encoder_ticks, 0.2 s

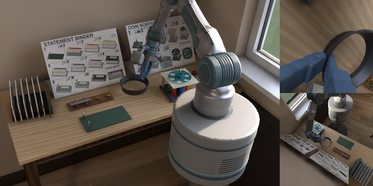R joints 1 59 90 28 46 -53, 579 75 56, -19 34 -92, -47 79 39, 3. Torso joints 248. Base. Camera -826 689 1076, 74 -32 -59, -37 -93 3
2057,2719,3077,2362,2571,1441,3,248,0,0,2048

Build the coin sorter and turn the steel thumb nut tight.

2077,2654,3110,2341,2607,1449,0,248,0,0,2048
